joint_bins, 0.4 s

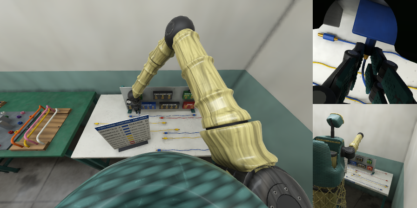R joints 112 5 28 100 99 31 -82, 732 -26 112, 15 -4 -99, -27 -96 0, 14. Torso joints 828. Base. Head -16 49. Camera 126 -22 873, 63 -18 -75, -28 -96 0

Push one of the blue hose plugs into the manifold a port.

128 128 129 128 129 129 127 69 128 128 128 128 128 128
